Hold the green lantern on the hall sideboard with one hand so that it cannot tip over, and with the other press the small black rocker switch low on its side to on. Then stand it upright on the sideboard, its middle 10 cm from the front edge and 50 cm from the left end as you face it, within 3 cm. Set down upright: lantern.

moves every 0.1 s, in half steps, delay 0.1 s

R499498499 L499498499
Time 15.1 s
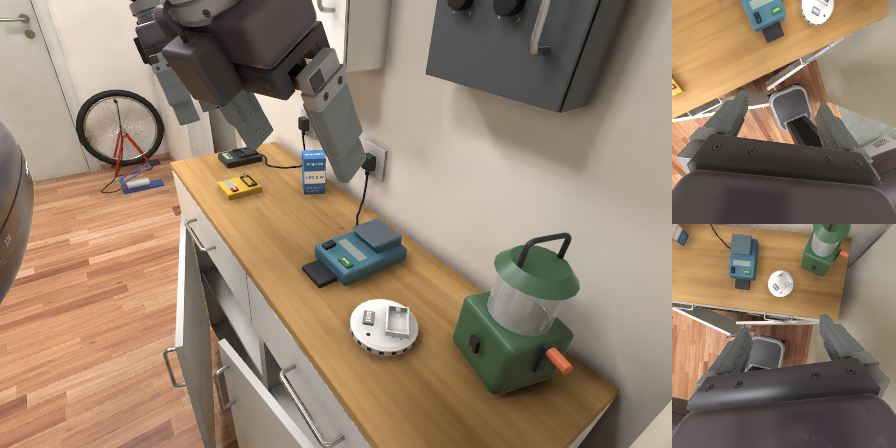C533 R496531325532588536579496438094e426437288 L448549397528595488501487401094e394441380

R499502499 L499504499
R499514499e500516500 L499514499e500516500
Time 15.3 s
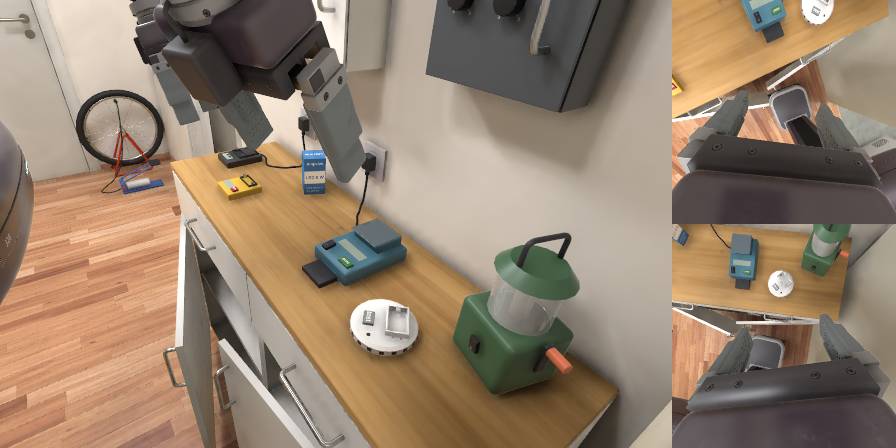C533 R496531325532588536579496438094e426437288 L448549397528595488501487401094e394441380

R499530499e499534499 L499528501e499532499
R500542500e500544500 L497542500e500544500
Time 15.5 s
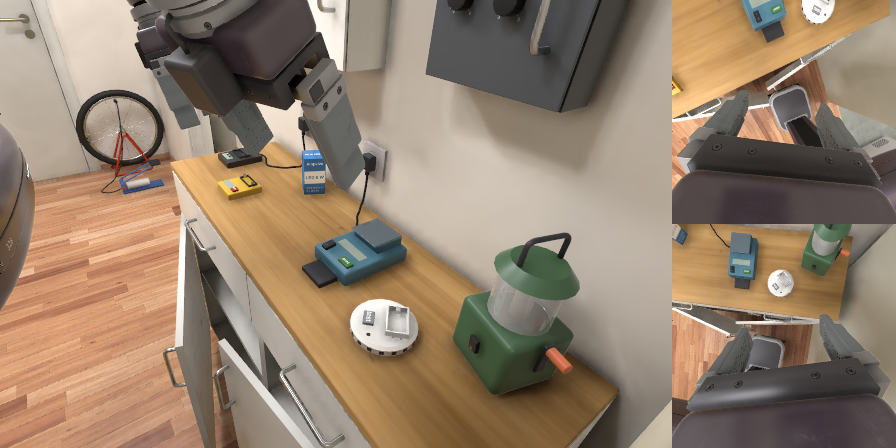C533 R496534325532588536579496438094e426438288 L448552397528595488501487401094e394442381

R500550500e506544503 L499552499e506546503
R497550500e506542503 L499550499e506546503
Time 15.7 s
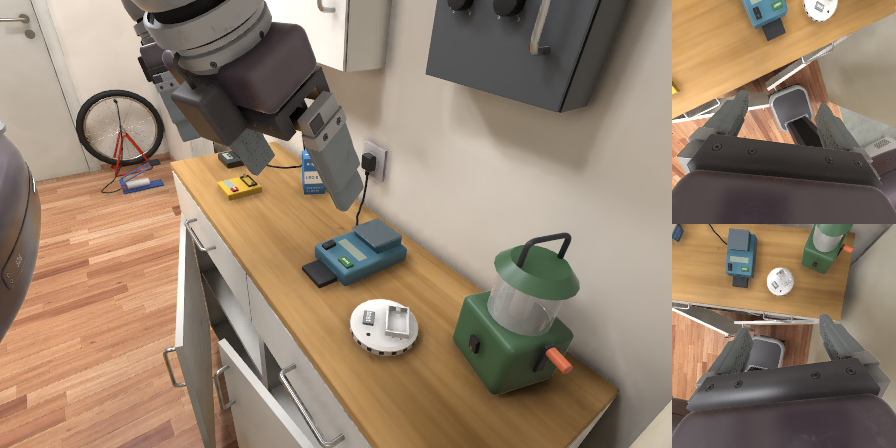C533 R496539325532588536579496438094e426443288 L448557397528595488501487401094e394447381

R497546500e503542500 L500544500e503544503
R499540499e500542500 L499540499e500542500
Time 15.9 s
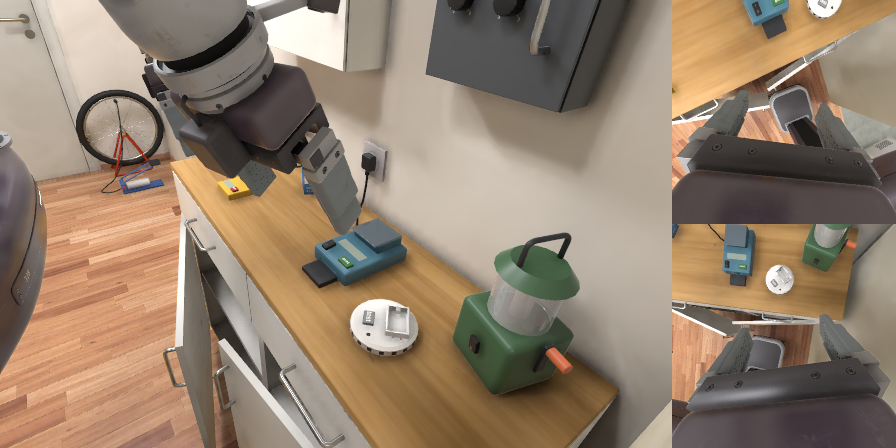C533 R496545326532588536579496438094e427448288 L448563397528595488501487401094e395452381

R499538499e499542499 L499538499e499540499
R499540499e500542500 L497540500e500542500
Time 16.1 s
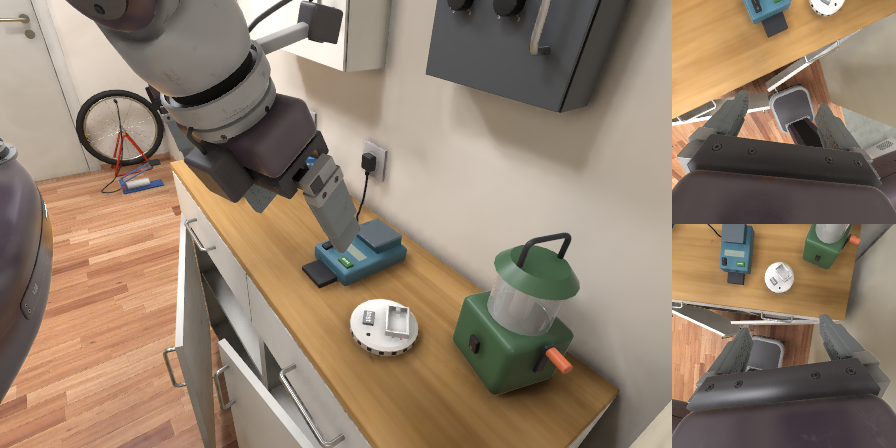C533 R496549326532588536579496438094e427452288 L448567397528595488501487401094e395457381

R497540500e499542499 L497540500e499542499
R499536499e496542499 L499536499e497540497
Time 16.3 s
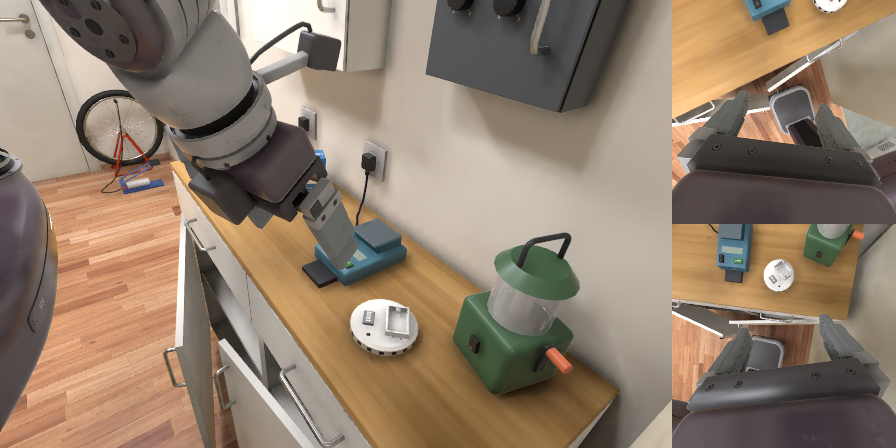C533 R496554325532588536579496438094e427457288 L448572397528595488501487401094e395461381

R499528499e490540496 L499528499e491538495
R499512499e491524497 L499514499e493522496
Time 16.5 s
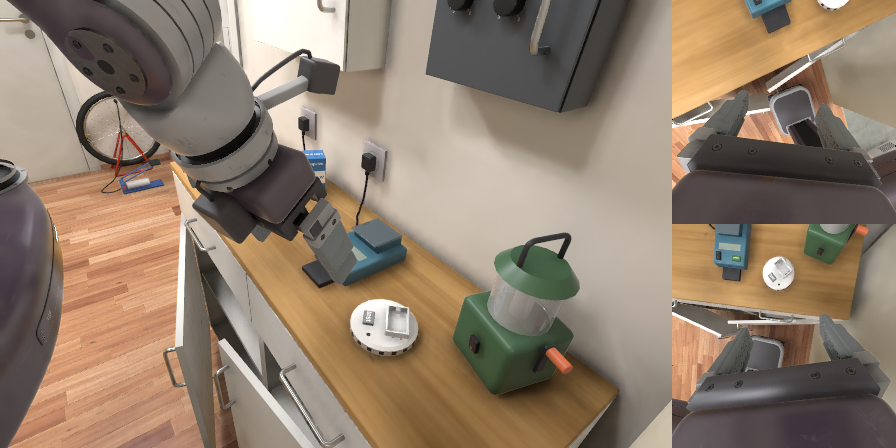C533 R496558325532588536579496438094e427461288 L448576397528595488501487401094e395466381

hold
hold
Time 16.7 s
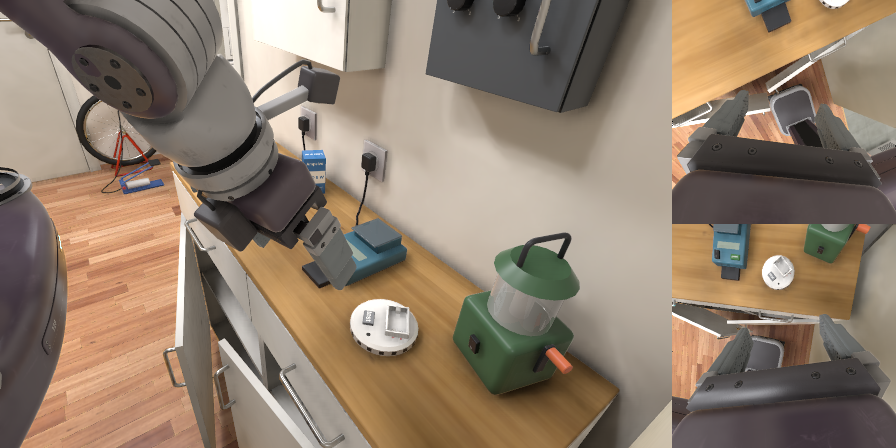C533 R496558325532588536579496438094e426465287 L448577397528595488501487401094e394469380

hold
hold
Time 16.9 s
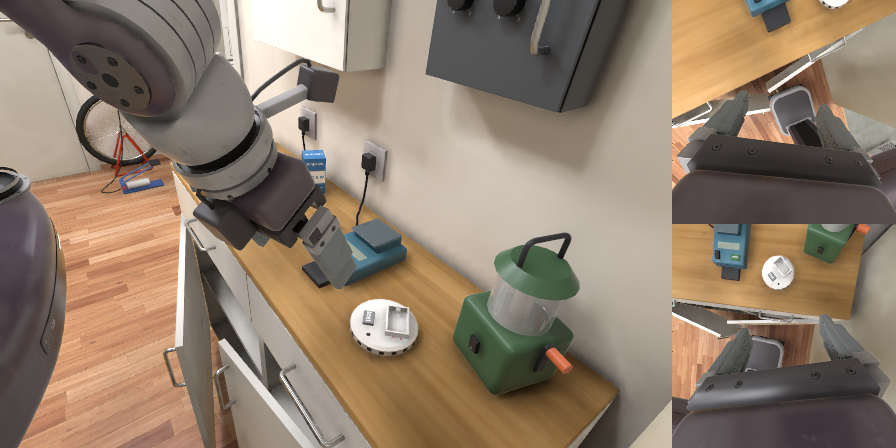C533 R496559325532588536579496438094e426464288 L448577397528595488501487401094e394468380

R511500505496494496500 L507502496501502499500
R527500509491486492500 L515506487504506499500
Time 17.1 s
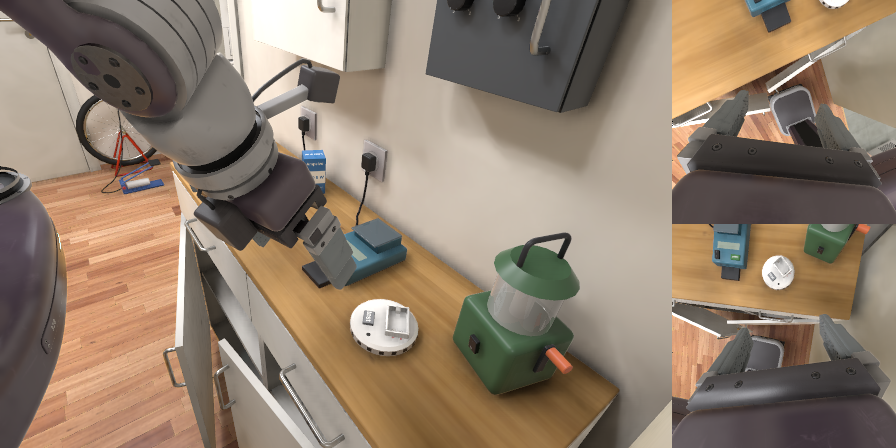C533 R496559326532588536579496439094e426464288 L448577397528595488501487401094e394468380

R544500515487476488500 L528512480508510497500
R557498519481466482500 L540518472511514494500
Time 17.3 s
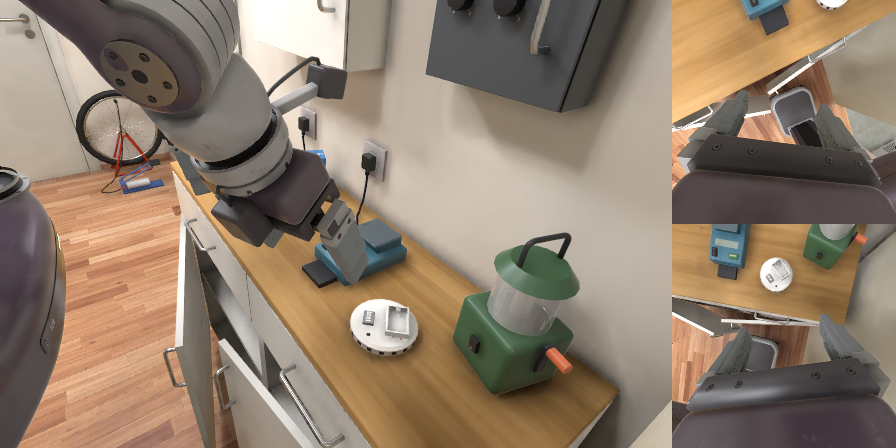C533 R500559327533588534583490444094e428465289 L451578395529595489498490401094e395469380

R558498520476460479500 L552522464515516493500
R554496519474456478500 L559524459520516491460
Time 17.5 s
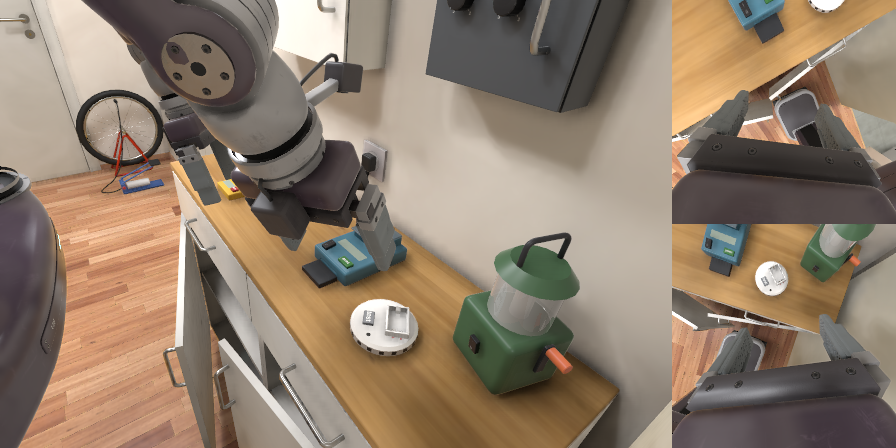C533 R506559329535588532588480458094e434465291 L456580392530595492492495400094e398470379

R553494517473454479500 L561524456522516488460
R548494516473454479500 L563522455524516484460
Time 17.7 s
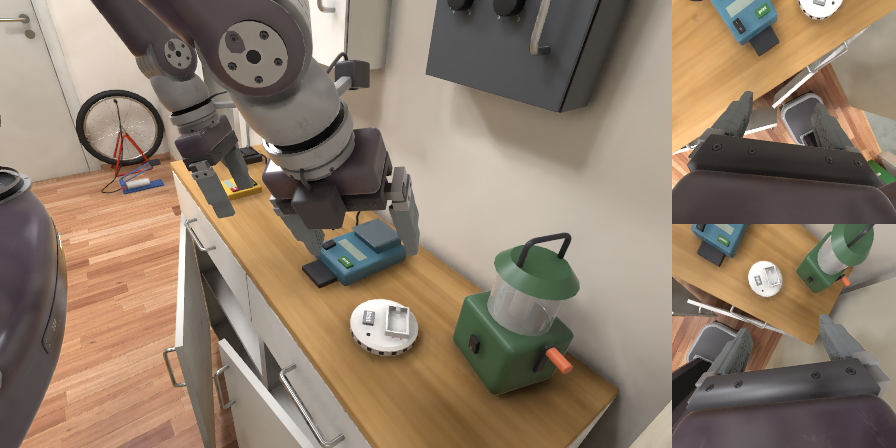C533 R512558331537589529592470476094e438466293 L462583388533594498486503401068e403471378

R544496515473454479500 L566520452525514483460
R544496515471454481500 L567520451525510480460
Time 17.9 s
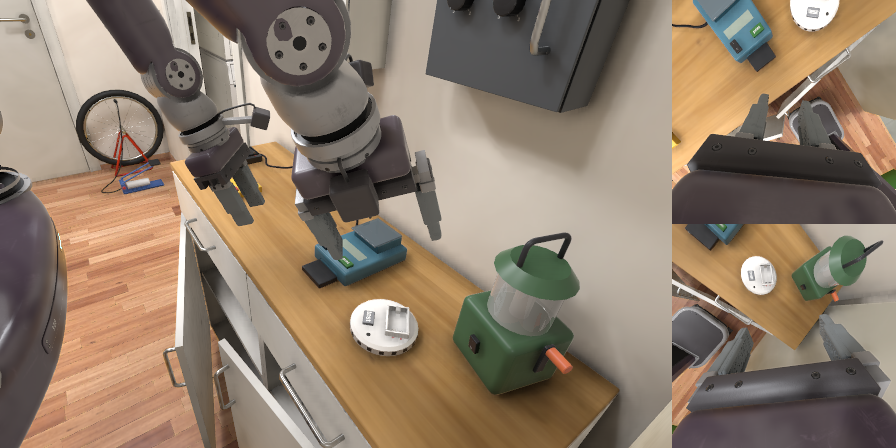C533 R518558333538589526592462496094e442467295 L469586383538592504480513403029e409473375

R544494515471454484500 L567520453525508480486
R543494513471454484500 L567518453524508478500
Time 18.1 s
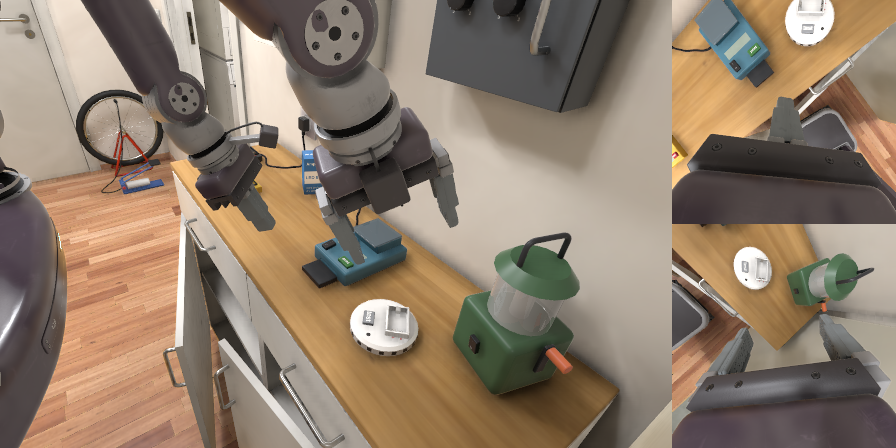C533 R523558335540589522588456517094e446468297 L476589378545589512478523405000e416476371

R540494513473452485500 L564518453521506476500
R538496515473452485466 L564518453519506474500
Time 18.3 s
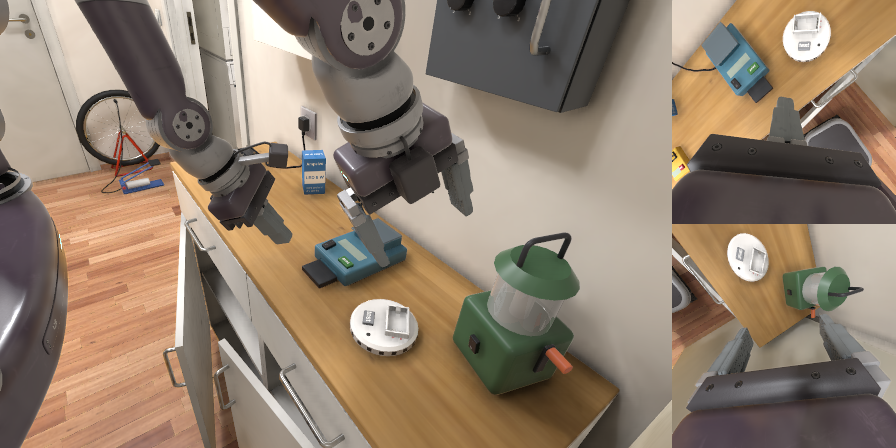C533 R528557336541589520581454537094e449470299 L484592373552584518478533408000e422480366

R538496515473454485500 L567520453516506474500
R540496516471454486500 L566522452514506474500
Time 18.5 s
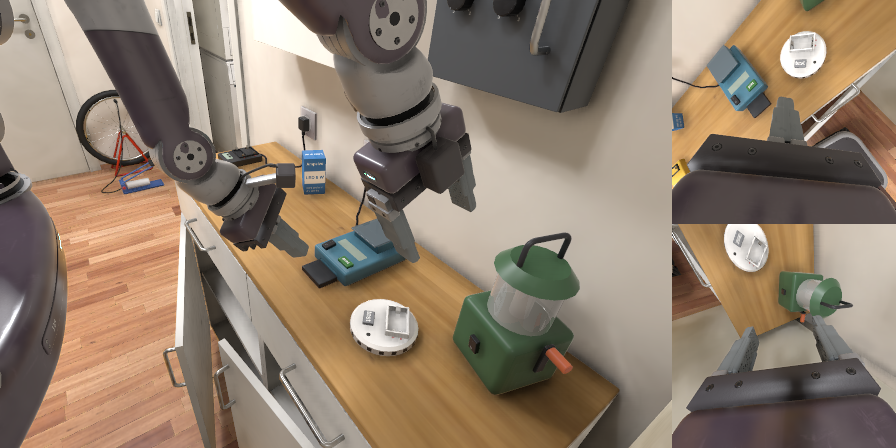C533 R534557338543589517567456560060e454472302 L493595367561576523480543412000e429487358

R543496516473452488500 L566522452508508474500
R543496516474450489500e519514510 L566520452504510476500e545554468
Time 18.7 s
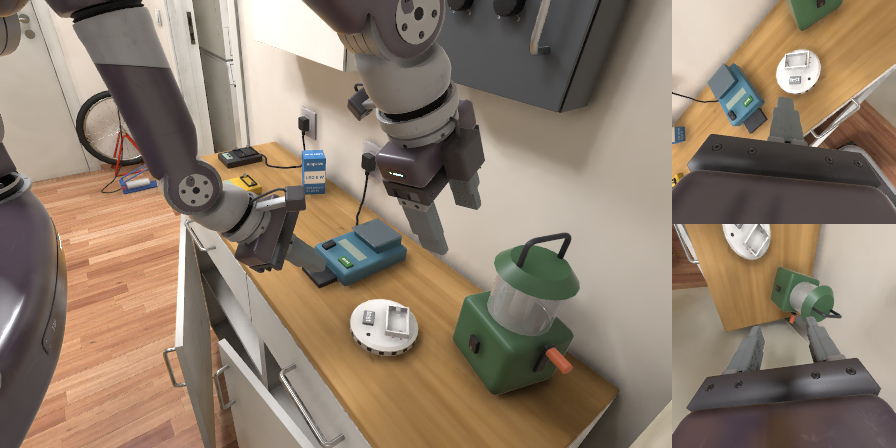C533 R537557339543589516557460572060e456473303 L499597363567570524481548414000e432491356

R541496518474450489500e531522514 L563520452502512477500
R541496518474450489500e534524516 L563522452500512477500
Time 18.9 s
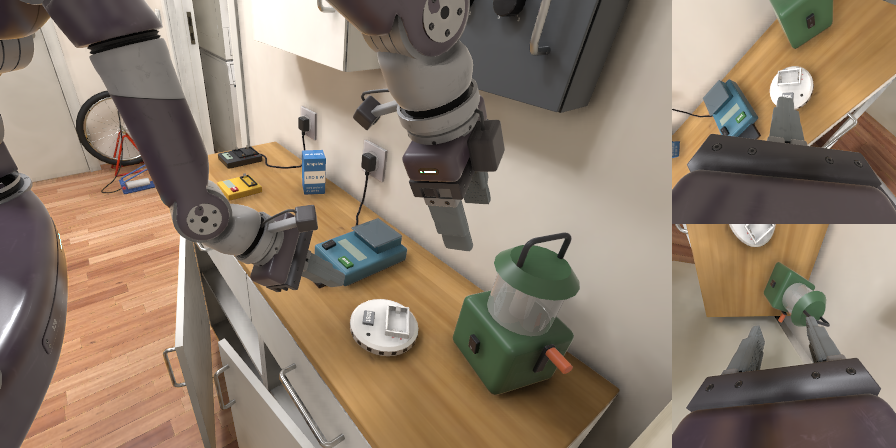C533 R542557341544589515540466585060e459475305 L506599358573564523482550415000e436496352

R546496519474450489500e537528516 L564522453500512477500
R547498520476450491500e539530518 L566522455500510480500
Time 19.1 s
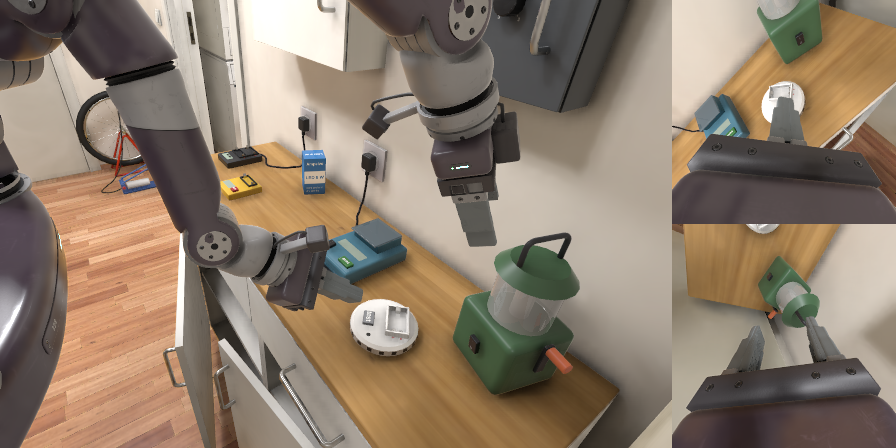C533 R549557343544589515517476595060e465479307 L515603351580557519483552416000e442506348

R551500522476450491500 L566524458498508482500
R556500523476450491500 L566524463500508483500
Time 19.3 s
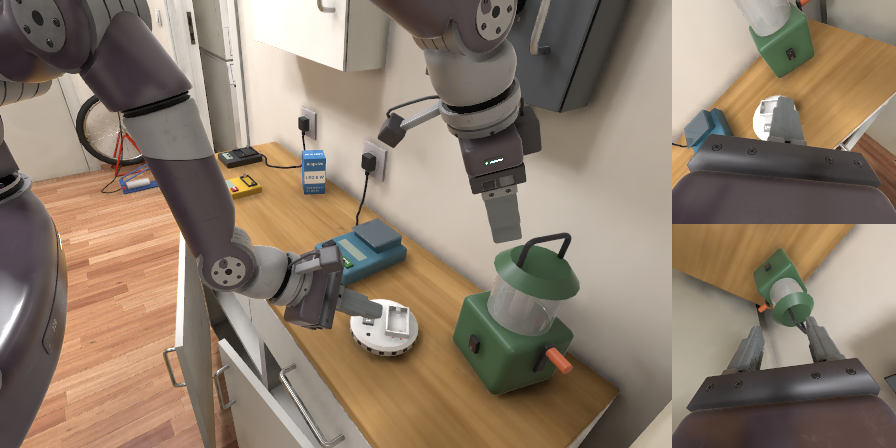C533 R553557345544589515503482598060e467481308 L520605348583553517483553417000e443509347

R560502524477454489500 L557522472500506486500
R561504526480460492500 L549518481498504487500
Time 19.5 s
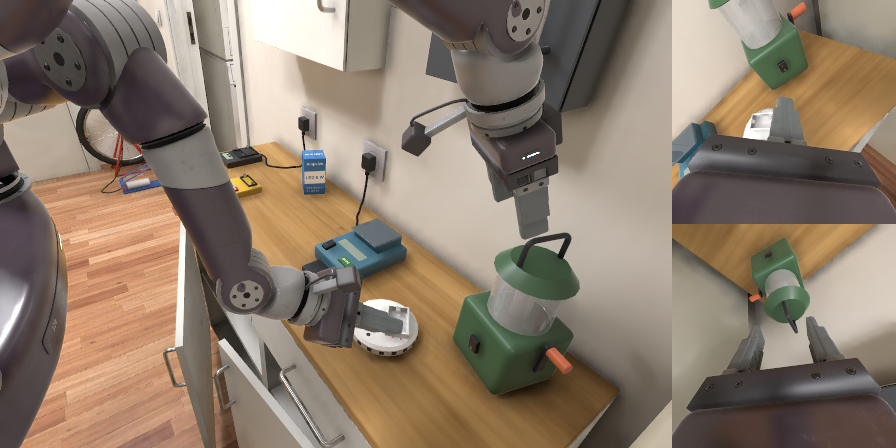C533 R560557347544589515484492598060e472486310 L528608344586548515484554417000e446517345

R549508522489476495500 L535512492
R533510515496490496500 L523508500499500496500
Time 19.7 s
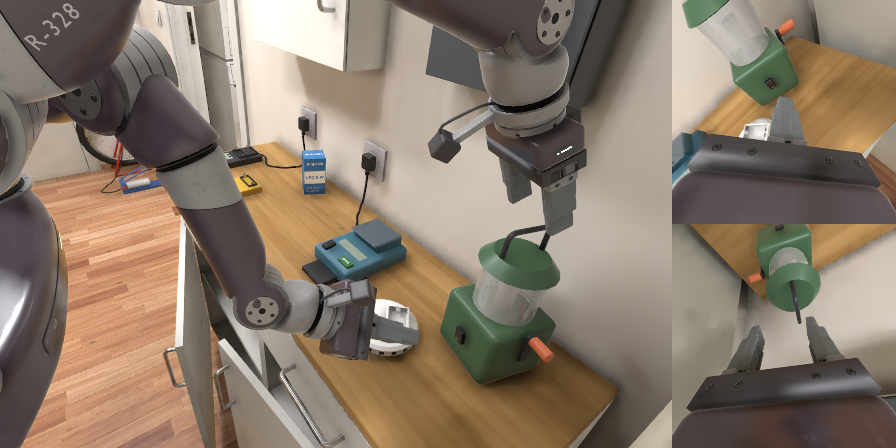C533 R567558350543589514471499596060e478492313 L533610342588545514485554417000e448523344

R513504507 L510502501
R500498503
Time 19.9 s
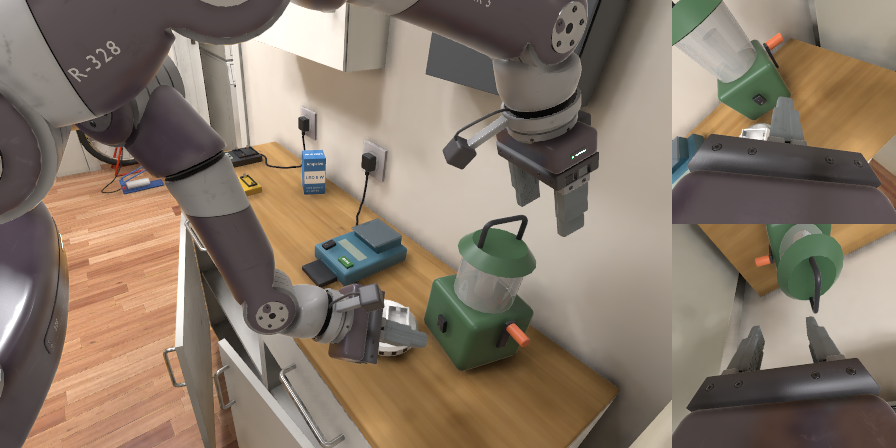C533 R570560351544589514469500595060e481497314 L535611342588545514486553417000e449525345

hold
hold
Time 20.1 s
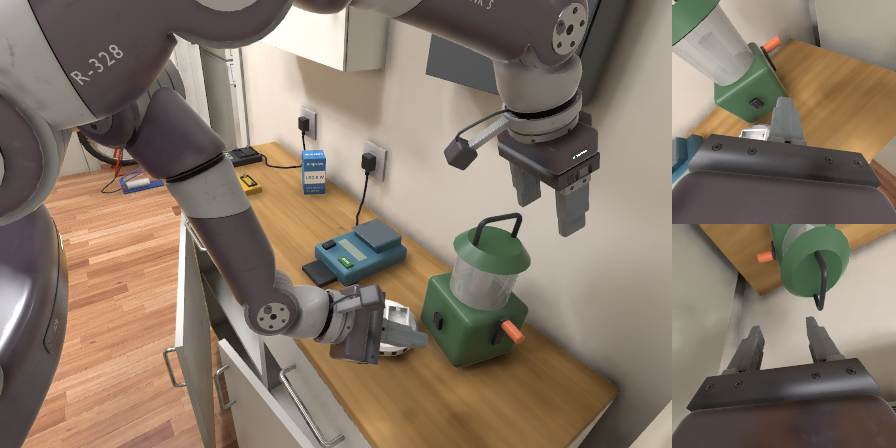C533 R570559351544589514469500595060e482497314 L535611342589544514486553417000e449526345

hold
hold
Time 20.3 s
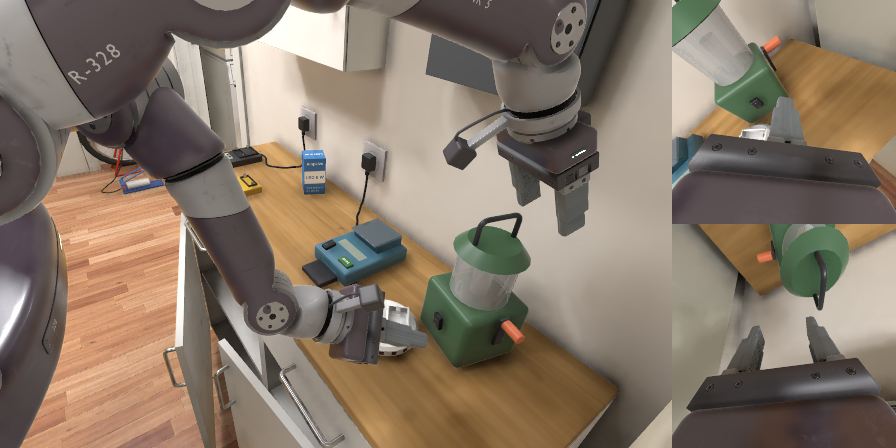C533 R570559351544588515469500595060e482497314 L535611342589544514486553417000e449526345

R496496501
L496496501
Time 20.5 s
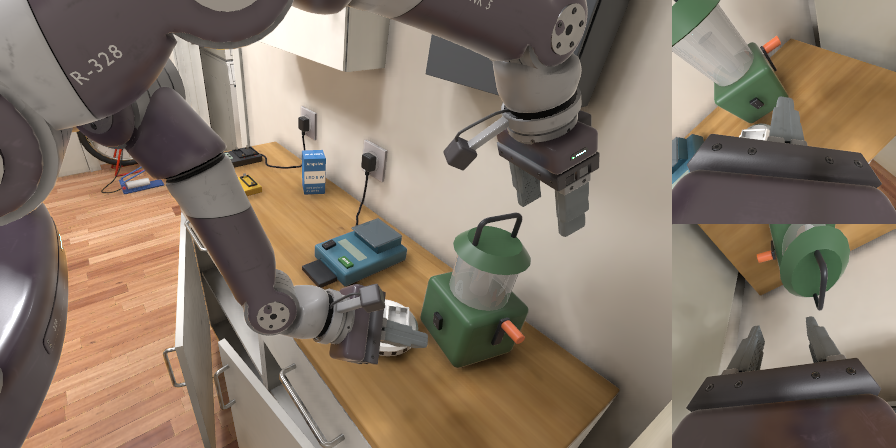C533 R570559351544588515469500595060e482497314 L535611342589544514486553417000e449526345

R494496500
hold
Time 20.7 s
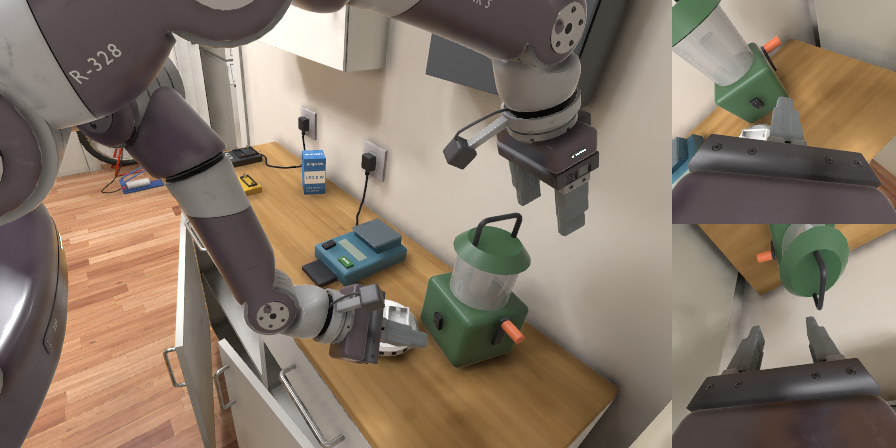C533 R570559351544588515469500595060e482497314 L535611342589544514486553417000e449526345

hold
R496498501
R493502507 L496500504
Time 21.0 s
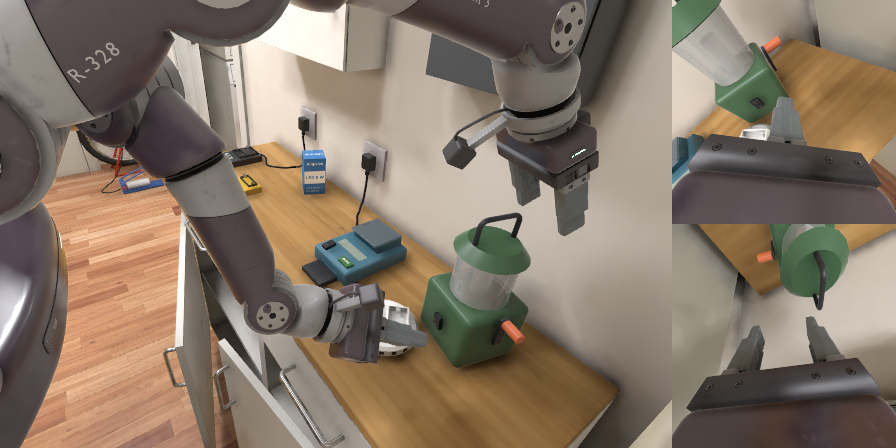C533 R570559351544588515469500595060e481497314 L535611342589544514486553417000e449526345

R489510517 L492502511
R481522532500496500500 L486508523
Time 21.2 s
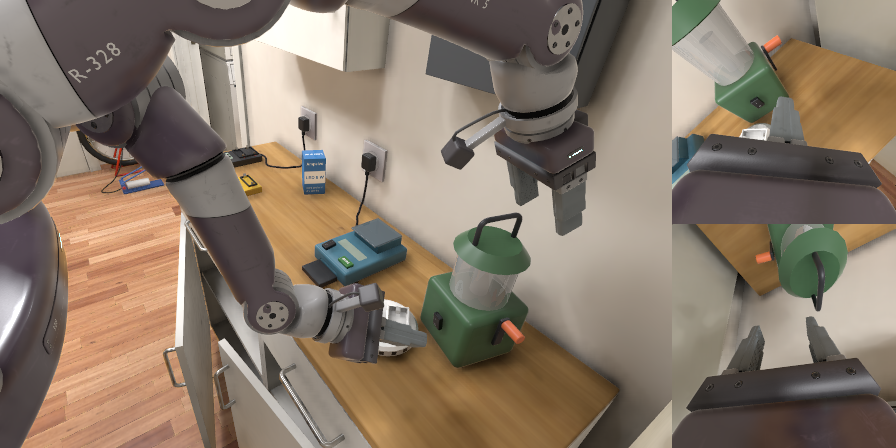C533 R569560352544588515469500595060e481497315 L535611343589544514486553417000e449526345

R471532550500492500500 L484514534500496500500
R471540556500492500500 L484520543
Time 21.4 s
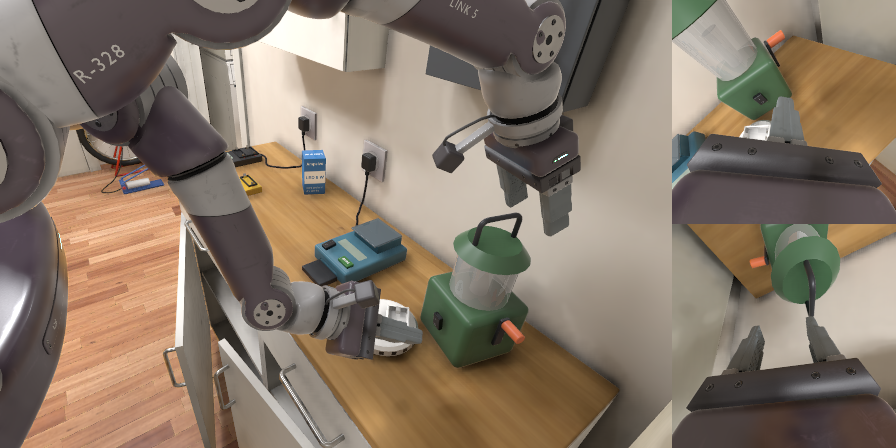C533 R567563356544588515467500594060e481498316 L533612346588544514486553417000e449526346

R480544547 L484522546501496499500
R491542533500498500485 L489518540501496499500
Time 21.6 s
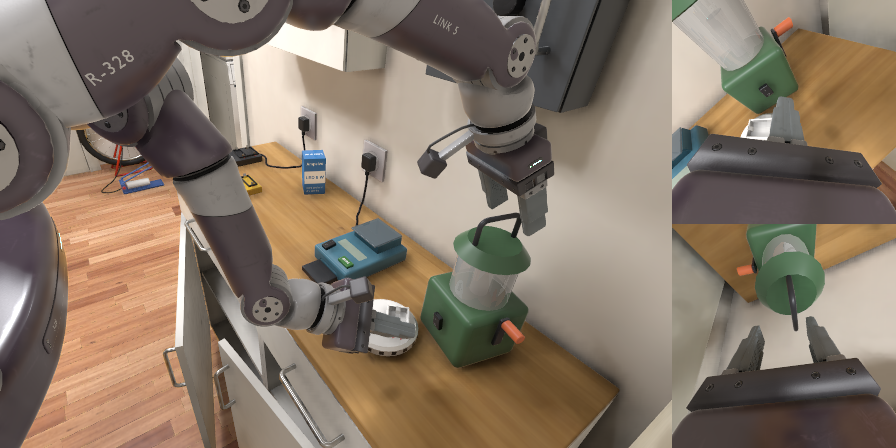C533 R565568362544589516465500593060e480499319 L532615350588544515488553416000e450527348

R499532518 L499514527
R500520508 L505506515
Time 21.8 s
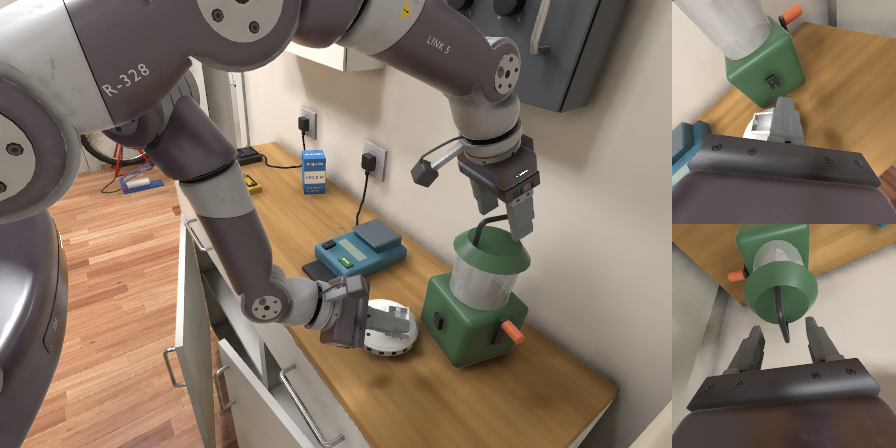C533 R564572365543589516464500593045e481502322 L531617354588544517489554416000e450528350

hold
R497498500
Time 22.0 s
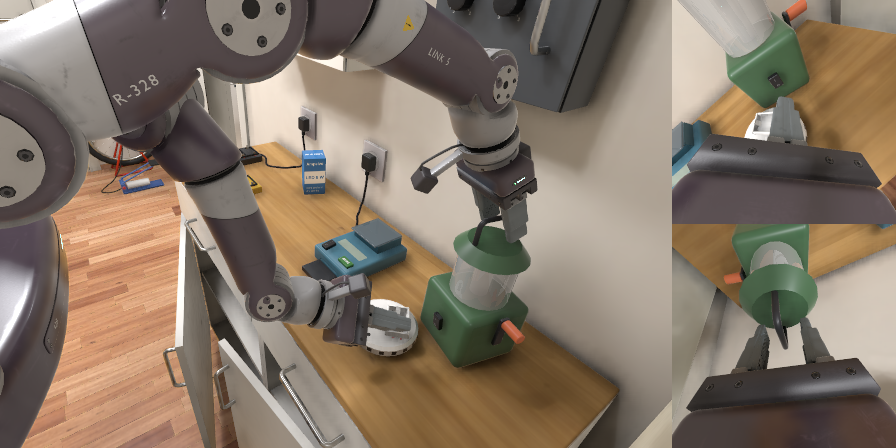C533 R565574366543589516464500593045e482504322 L532618356588544517489554416000e451530352

hold
R497498500500500500460
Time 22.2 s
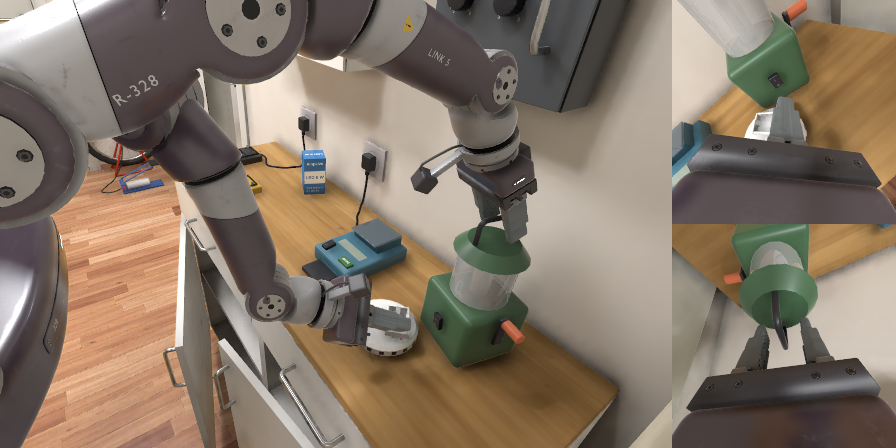C533 R565574366543589517464500593045e482504322 L532618355588544517489554416000e451530352

R497498500500500500460
R497498500500500500472
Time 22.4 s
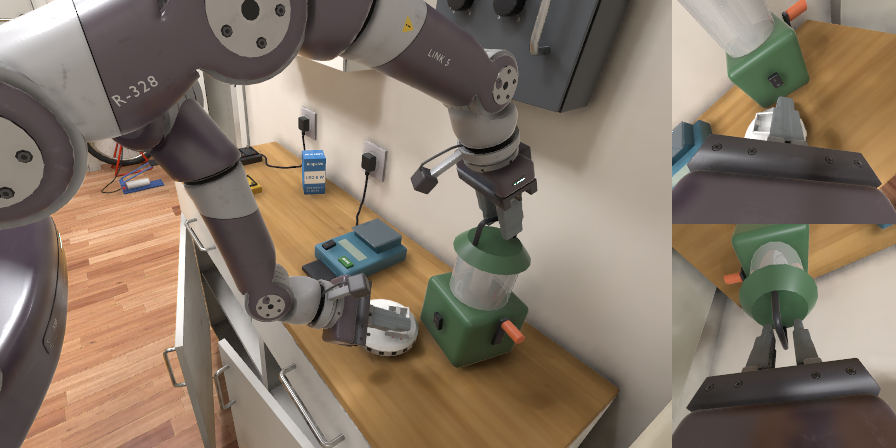C533 R565574366543589517464500593011e482504322 L532618355588544517489554416000e451530352

hold
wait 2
R496498501500500500517
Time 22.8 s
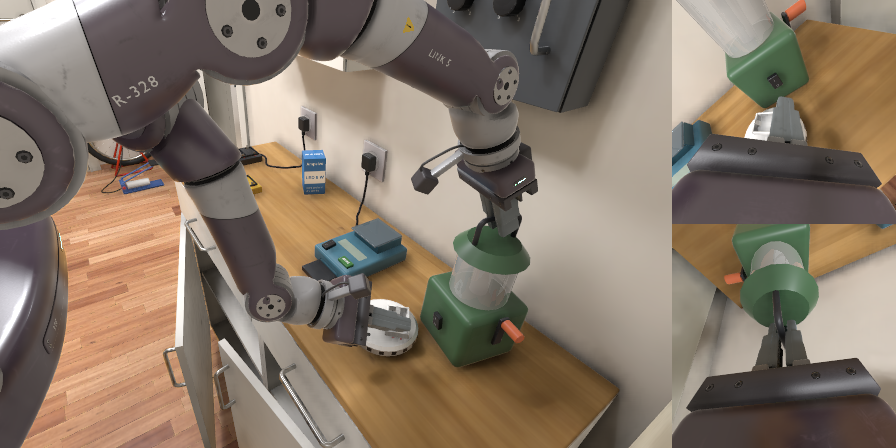C533 R565574366543589517464500593011e482504322 L532618355588544517489554416000e451530352

hold
hold
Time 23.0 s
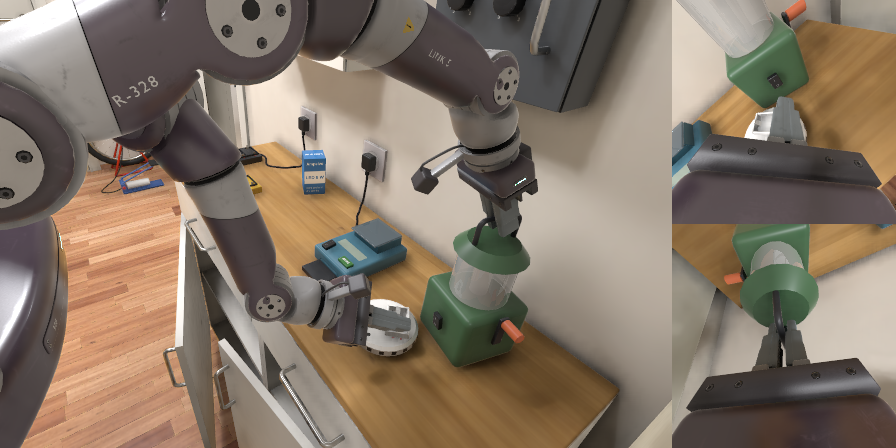C533 R565574366543589517464500593013e482504322 L532618355588544517489554416000e451530352

hold
R496494499499502499500
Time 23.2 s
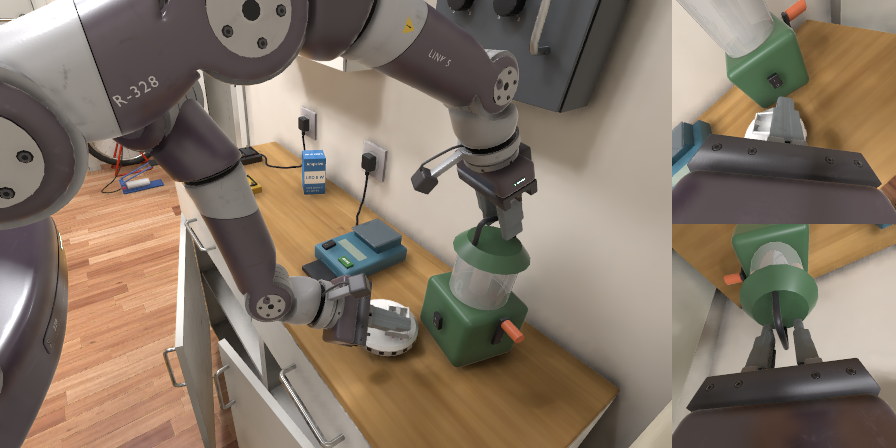C533 R565574366543589517464500593028e482504322 L532618355588544517489554416000e451530352

R491490497499504499500
R489490497501504499494
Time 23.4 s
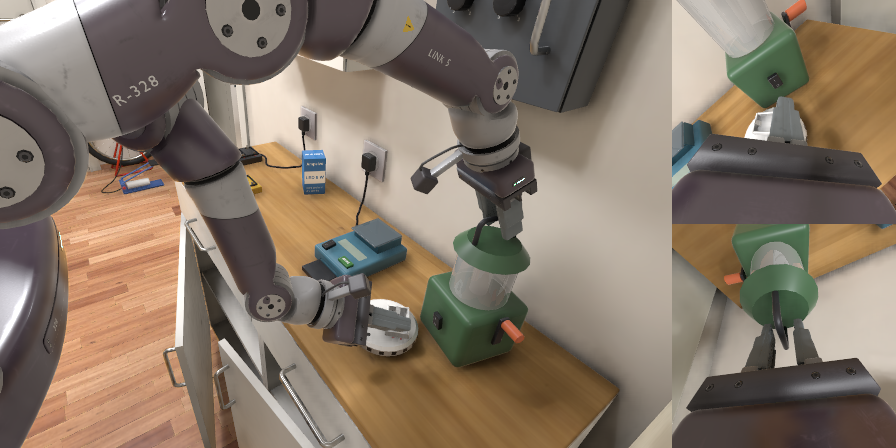C533 R565574366543589516465500593028e482504323 L532618355588544517489554416000e451530352

hold
hold
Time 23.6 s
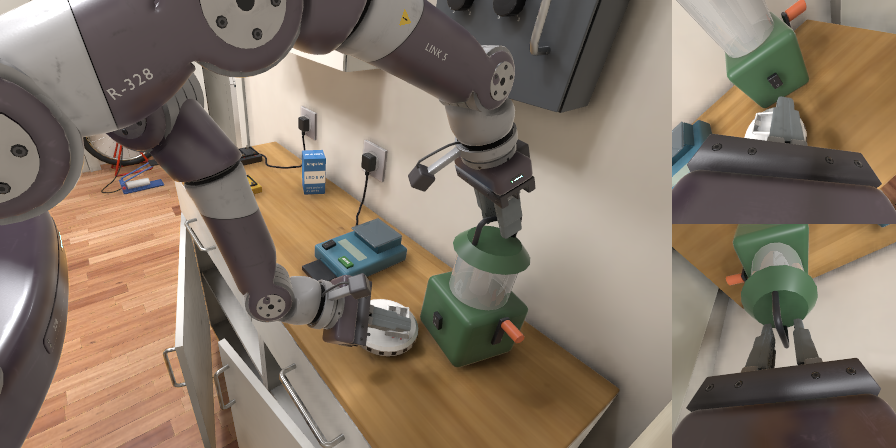C533 R564573366544588516466500594022e481502322 L532618355588544517489554416000e451530352

hold
R497498500499500501478
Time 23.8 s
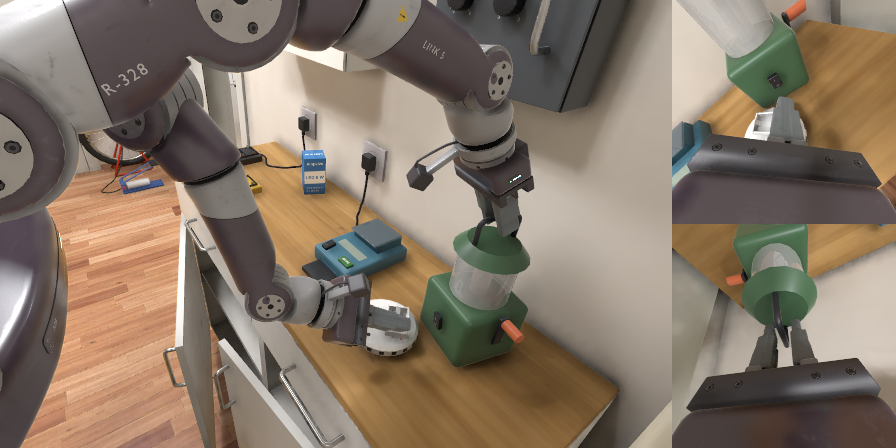C533 R564573365544588516466500594022e481502322 L532618355588544517489554416000e451530352

hold
R497498500500500500500
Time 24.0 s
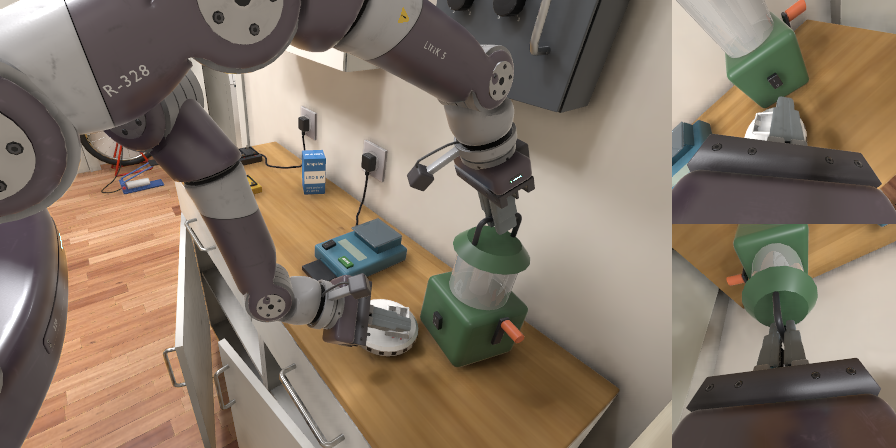C533 R564573365544588516466500594008e481502322 L532618355588544517489554416000e451530352

hold
hold
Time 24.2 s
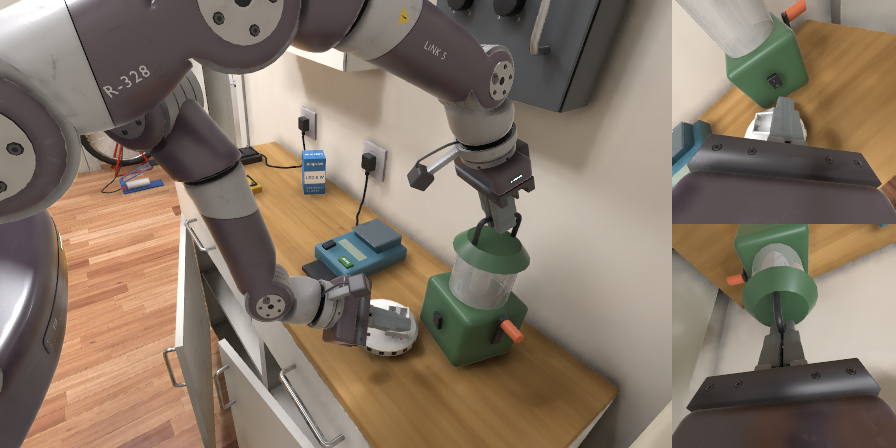C533 R564573365544588516466500594008e481502322 L532618355588544517489554416000e451530352

hold
R497500500 L511500505
R497502500 L526504511
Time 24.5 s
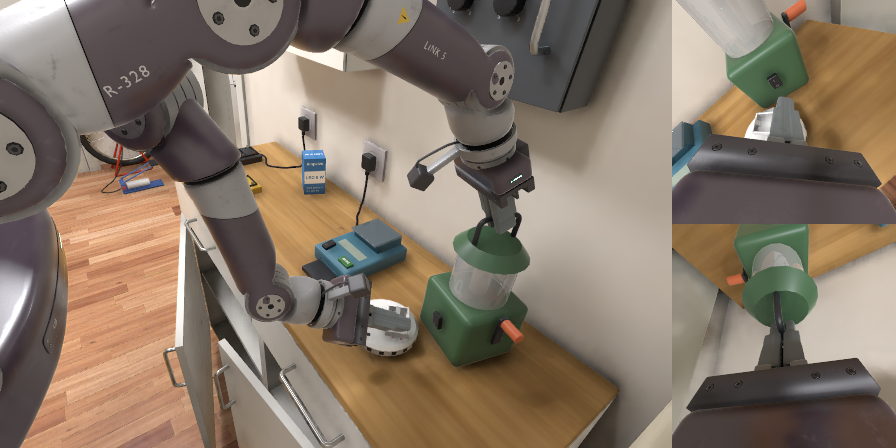C533 R564573365544588516466500594008e481502322 L532618355588544517489554416000e451530352

R497504500 L536504515
L537504516
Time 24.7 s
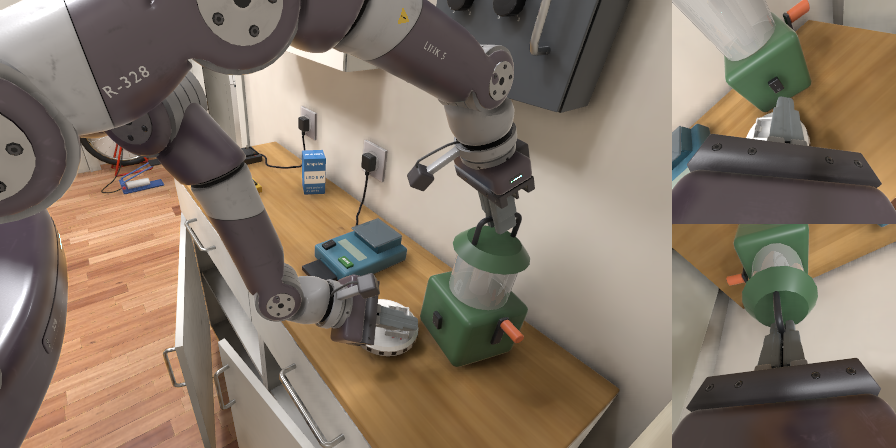C533 R564573365544588516466500594008e481503322 L536619357588544517489554416000e452532353

L531500514
L523498511
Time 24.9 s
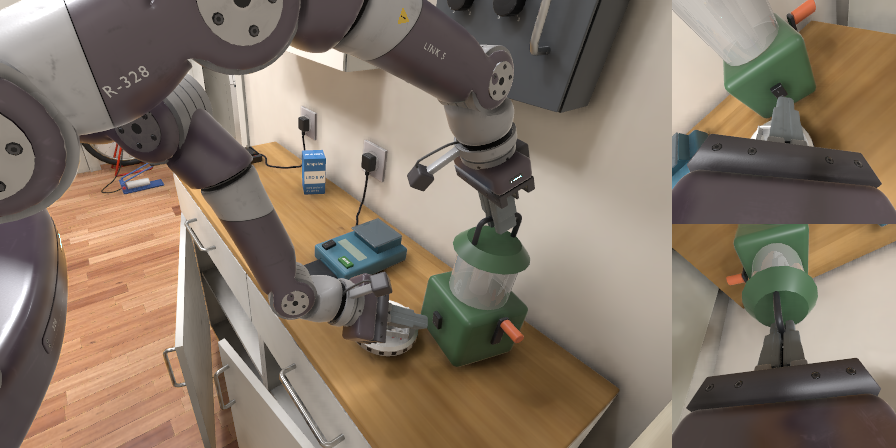C533 R564573365544588516466500594008e481503322 L540619358588544517489554416000e452534354

L517498508
L514498505
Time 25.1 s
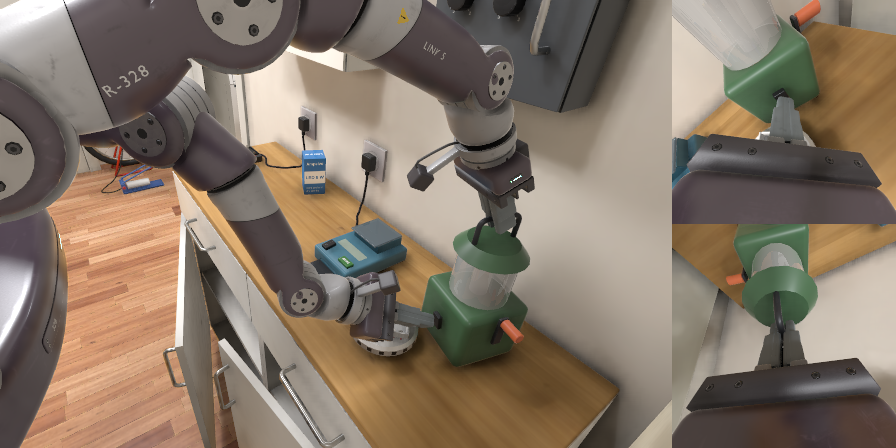C533 R564573365544588516466500594008e481502322 L543619359588544517489554417000e453536355

hold
L501500501
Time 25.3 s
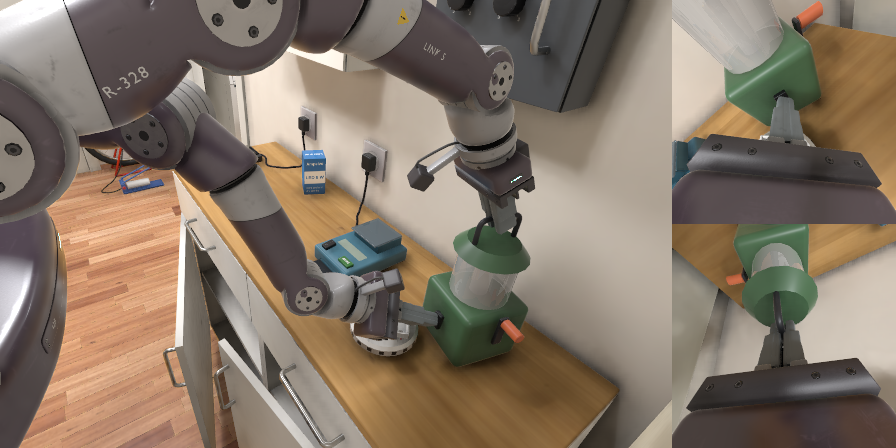C533 R564573366544588516466500594008e481503322 L544619360588544517489554416000e453537356

L490500499
L479498493
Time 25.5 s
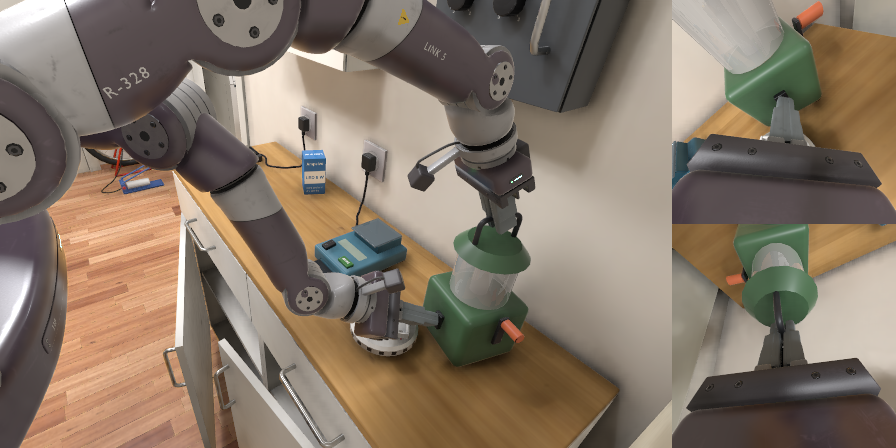C533 R564573366544588516466500594008e481503322 L544619360588544517489554416000e453537356

L459494485
L444490483
